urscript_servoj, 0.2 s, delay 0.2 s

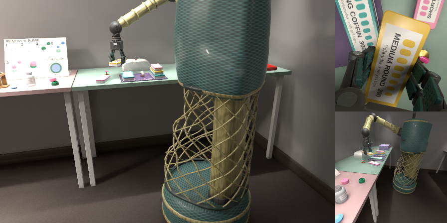R joints 115 26 51 99 -70 -60 -51, 763 -70 905, 1 1 -100, 93 36 2, 66. Torso joints 630. Base. Camera -579 1273 1233, 53 -77 -36, -83 -56 -1
servoj([2.0057, 0.4500, 0.8835, 1.7263, -1.2226, -1.0499, -0.8861])
rq_move(106)
set_torso([0.630])
set_base([0.000, 0.000, 0.0000])

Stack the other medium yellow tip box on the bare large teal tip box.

servoj([2.0087, 0.4754, 0.8835, 1.8898, -1.2989, -1.0090, -1.0444])
rq_move(114)
set_base([0.000, 0.000, 0.0001])
